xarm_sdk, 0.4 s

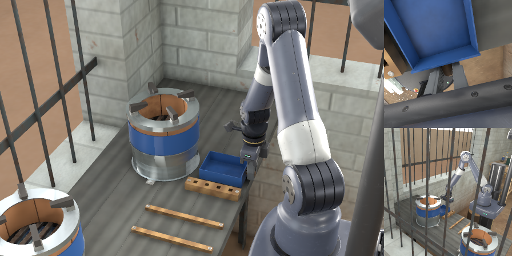R 270 -295 24, -1 0 -100, 1 -100 0, 17. Base. Camera -30 932 1073, 30 -76 -57, -93 -36 -2
arm.set_servo_cartesian([270.1, -295.2, 24.1, -180.0, 0.4, 0.3])
arm.set_gripper_position(132)
base.move(0.0, 0.0, 0.0)

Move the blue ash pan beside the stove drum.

arm.set_servo_cartesian([269.9, -294.7, 24.3, -180.0, 0.3, 0.3])
arm.set_gripper_position(264)
base.move(0.0, -0.3, 0.0)
